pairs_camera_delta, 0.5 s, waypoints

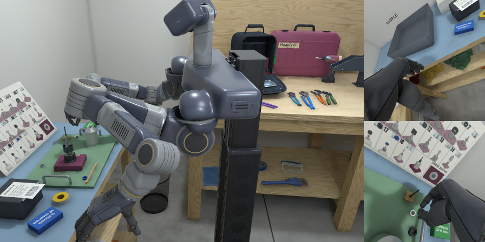R -512 12 1409, -1 91 41, -98 -10 20, 0, tips 16 38 123, 17 54 123, 6 44 73, -10 41 64, -21 39 58. L -163 256 675, 0 91 42, 100 -3 8, 96, tips 15 12 123, 21 -106 124, 4 -106 125, -13 -107 122, -28 -104 102. Base. Camera 699, 1 -91 -42

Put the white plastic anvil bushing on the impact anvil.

R: position x=-2 y=+23 z=+22 rotation rx=+0.5 ry=+1.8 rz=+0.8 grip=+4 thumb thumb_x=+0 thumb_y=-5 thumb_z=+2 index index_x=-1 index_y=+7 index_z=+2 middle middle_x=+0 middle_y=+0 middle_z=+2 ring ring_x=+0 ring_y=-1 ring_z=+2 little little_x=+0 little_y=+0 little_z=+2 | L: position x=+0 y=+0 z=-1 rotation rx=+0.0 ry=+0.0 rz=+0.0 | base forward=+0 left=+0 turn_left=+0.0
